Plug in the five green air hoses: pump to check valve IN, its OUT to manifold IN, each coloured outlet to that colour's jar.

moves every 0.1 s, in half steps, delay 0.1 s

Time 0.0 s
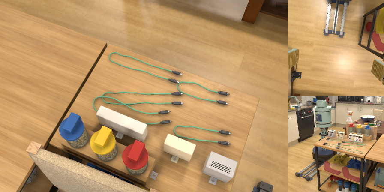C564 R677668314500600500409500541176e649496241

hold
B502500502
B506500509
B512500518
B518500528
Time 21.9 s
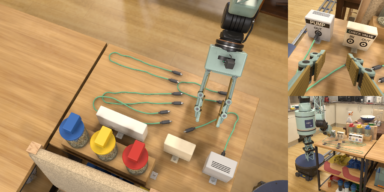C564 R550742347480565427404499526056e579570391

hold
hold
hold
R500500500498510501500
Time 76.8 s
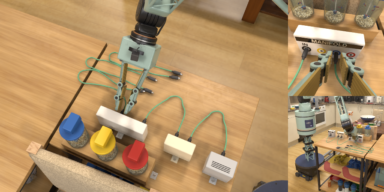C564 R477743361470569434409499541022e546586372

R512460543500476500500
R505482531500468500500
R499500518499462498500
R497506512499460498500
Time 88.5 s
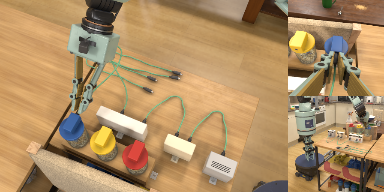C564 R445710346470571436409500542010e538566350

hold
hold
hold
hold
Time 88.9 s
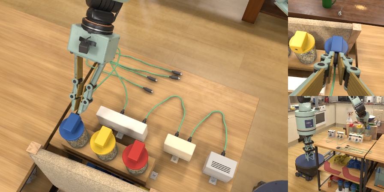C564 R445710346470571436409500542010e538566351

hold
R500500500500500500500
hold
R501500502
hold
R500500500
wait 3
R500500500500500500511
hold
hold
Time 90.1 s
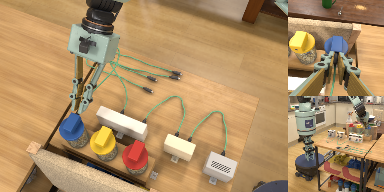C564 R445710346470571436409500543010e538567351

hold
R501496502
R507480516502500499500
R516462532502498499534
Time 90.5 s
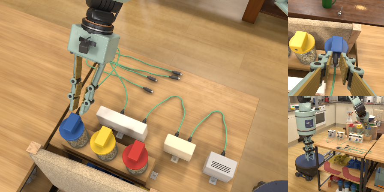C564 R445710346470571436409500543021e538566351

R529450546502490499500
R538454551504480498500
R541472543505470498500
R543490533507464497500
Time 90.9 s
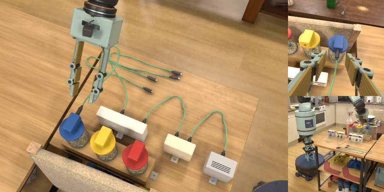C564 R451701354474572436407499537056e543562353

R542506525507460497500
R541508524507458497500
R542506525509458496500
R544504525510460498500
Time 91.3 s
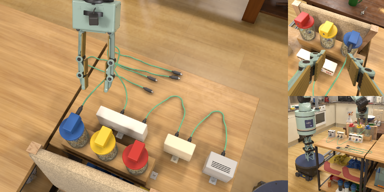C564 R460700361492576436401499511055e541567355

R543504523508460499500
R544506525508460499500
R544508525508458499500
R545504524509458500500
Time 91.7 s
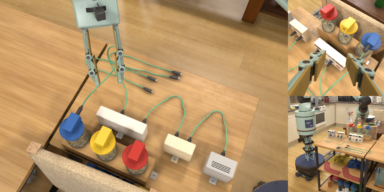C564 R469701366509580441401499483055e540570355

R544506526510458502500
R544510526510460502500
R544520526510460502500
R542532525510458502500
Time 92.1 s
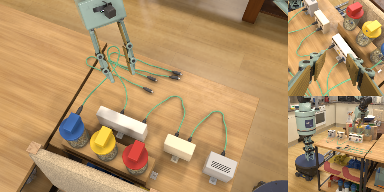C564 R478702372523584450410498456055e539569353

R539550529510458502500
R535566530510460502500
R532588532508462503500
R527600532508464503500
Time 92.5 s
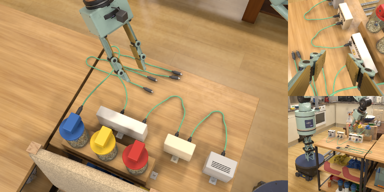C564 R487712378532587463426498433055e537570352

R522608530508468503500
R518604525507474506500
R511582519507480506500
R508558514506486504500
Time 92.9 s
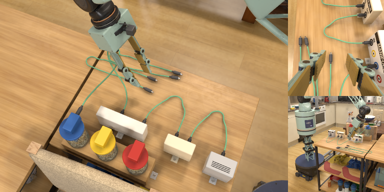C564 R492732384537589473443499418055e533581354

R502530505
hold
hold
R500500500501498502500
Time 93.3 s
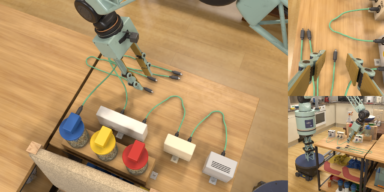C564 R493740386538590477448500415055e532585354

hold
hold
R505522496500498500468
R508544494502496499500
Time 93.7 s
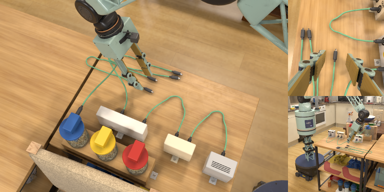C564 R493740386537590477449500414055e532585354

R510554493502494499500
R509544496
R509534496
R505524498
